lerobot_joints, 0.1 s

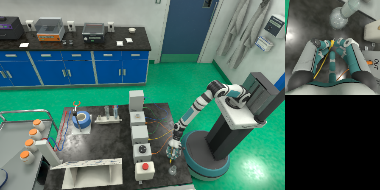R joints -16 59 98 -82 -31 145, 625 297 40, 25 61 -75, 79 -58 -20, 24, tips 0 -20 146, 20 -6 146, 11 16 147, -12 16 147, -20 -6 147. Torso joints 727. Base. Camera 1031 849 1330, -14 -69 -71, -99 12 8
{"j1.pos": -15.9, "j2.pos": 58.5, "j3.pos": 97.6, "j4.pos": -82.3, "j5.pos": -31.3, "j6.pos": 145.3, "grip.pos": 15, "thumb_x.pos": 0.0, "thumb_y.pos": -20.0, "thumb_z.pos": 146.3, "index_x.pos": 19.7, "index_y.pos": -6.4, "index_z.pos": 146.4, "middle_x.pos": 11.5, "middle_y.pos": 16.1, "middle_z.pos": 146.8, "ring_x.pos": -11.9, "ring_y.pos": 16.2, "ring_z.pos": 146.7, "little_x.pos": -19.5, "little_y.pos": -6.3, "little_z.pos": 146.8, "t1.pos": 727.1, "forward.pos": 0.0, "left.pos": 0.0, "turn_left.pos": 0.0}

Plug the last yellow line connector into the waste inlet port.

{"j1.pos": -16.9, "j2.pos": 61.1, "j3.pos": 94.0, "j4.pos": -84.5, "j5.pos": -31.3, "j6.pos": 147.5, "grip.pos": 15, "thumb_x.pos": 0.0, "thumb_y.pos": -19.9, "thumb_z.pos": 146.3, "index_x.pos": 20.2, "index_y.pos": -6.6, "index_z.pos": 146.8, "middle_x.pos": 11.6, "middle_y.pos": 16.2, "middle_z.pos": 146.8, "ring_x.pos": -11.9, "ring_y.pos": 16.3, "ring_z.pos": 146.7, "little_x.pos": -18.9, "little_y.pos": -6.0, "little_z.pos": 146.8, "t1.pos": 727.1, "forward.pos": 0.1, "left.pos": 0.0, "turn_left.pos": 0.0}
